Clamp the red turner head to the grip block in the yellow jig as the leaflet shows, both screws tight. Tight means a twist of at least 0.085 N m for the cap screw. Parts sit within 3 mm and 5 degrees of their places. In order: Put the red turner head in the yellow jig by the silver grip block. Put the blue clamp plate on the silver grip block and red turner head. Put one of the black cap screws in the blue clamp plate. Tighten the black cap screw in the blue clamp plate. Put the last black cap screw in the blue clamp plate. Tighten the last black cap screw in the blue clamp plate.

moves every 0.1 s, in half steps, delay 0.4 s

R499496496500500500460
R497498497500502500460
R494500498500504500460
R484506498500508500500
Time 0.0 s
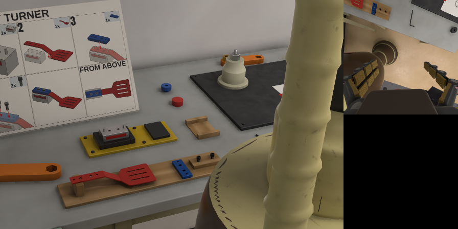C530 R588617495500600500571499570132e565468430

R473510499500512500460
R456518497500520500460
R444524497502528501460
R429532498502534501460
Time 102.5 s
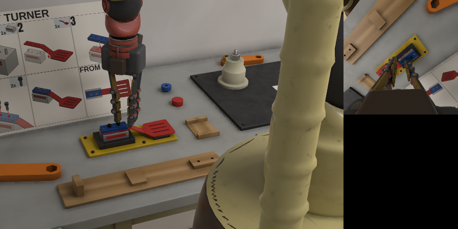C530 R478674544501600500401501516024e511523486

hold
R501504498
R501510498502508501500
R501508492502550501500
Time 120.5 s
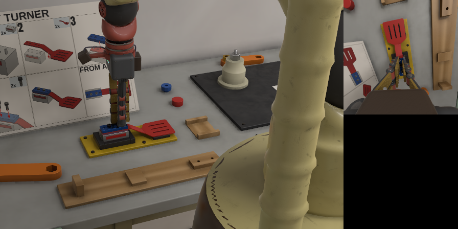C530 R475677545500600500525500403008e509525487

R499496497500542500500
R499496497500538500500
R499496497500524500500
hold
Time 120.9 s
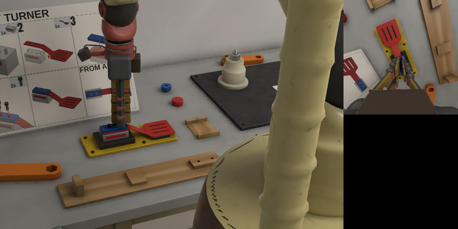C530 R475677545500600500503500400008e509525487

R498496499502502501500
hold
hold
R499498497500516500500
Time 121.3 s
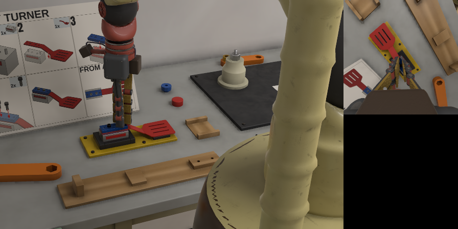C530 R475677545500600500481500402009e509525487

R499498497500534500500
R497498497502542501500
R497498497502542501500
R497498497500540500500
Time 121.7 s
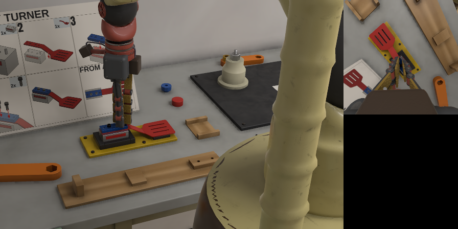C530 R475677544500600500479500402009e509525487

R496498499500538500514
R496498499502524501507
R497498501502510501500
hold
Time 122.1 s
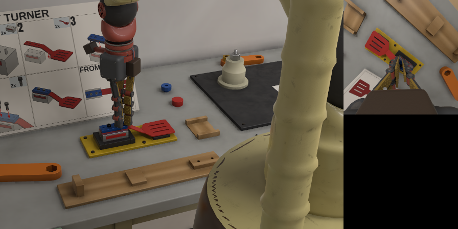C530 R475677544501600500449500414009e508525487

hold
hold
R501496496
hold
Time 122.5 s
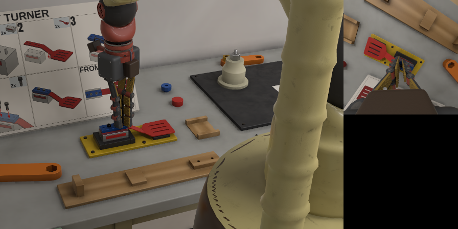C530 R475677544501600500439500421010e508525487

hold
hold
R501496498
R501494498
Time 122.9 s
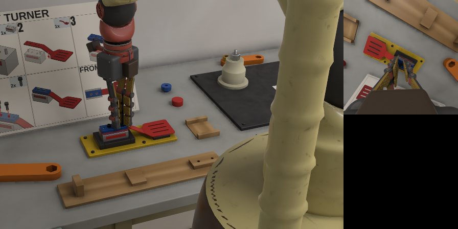C530 R474677544501600500439500421016e508525487

R501488498
R501482498
R501482498
R501486498500492500500
R501492498500454500500
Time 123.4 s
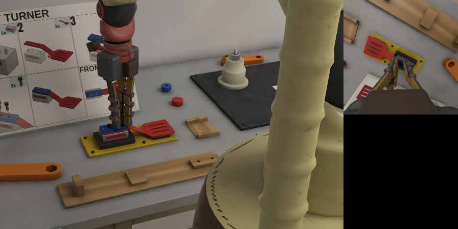C530 R474676544501600500439501421016e508525486

R501496498499414502500
R499498496499392502500
R497498497500388500500
R495496496500388500500
